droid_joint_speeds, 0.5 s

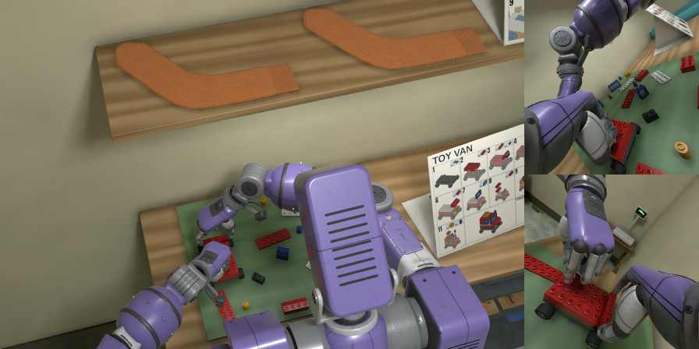R joints 111 1 -86 64 100 -56 -35, 528 179 851, 0 2 -100, -2 100 2, 39, tips 15 10 125, 15 83 126, 6 45 63, -10 43 56. L joints 74 81 -60 135 54 -33 24, 437 179 855, 19 -16 -97, -74 62 -24, 0, tips 21 -44 80, 17 -47 124, 6 -44 74, -10 -40 66. Torso joints 347. Base. Camera -371 313 2361, 57 -16 -81, -28 -96 0

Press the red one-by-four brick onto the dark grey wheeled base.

[-0.02, 0.00, 0.00, 0.00, -0.02, 0.01, -0.01, 0.75, 0.000, 0.000, 0.000, 0.000, 0.000, 0.000, 0.000, 0.000, 0.000, 0.000, 0.000, 0.000, 0.00, 0.00, 0.00, 0.00, 0.00, 0.00, 0.00, 1.00, 0.000, 0.000, 0.000, 0.000, 0.000, 0.000, 0.000, 0.000, 0.000, 0.000, 0.000, 0.000, 0.000, 0.000, 0.000, 0.000]
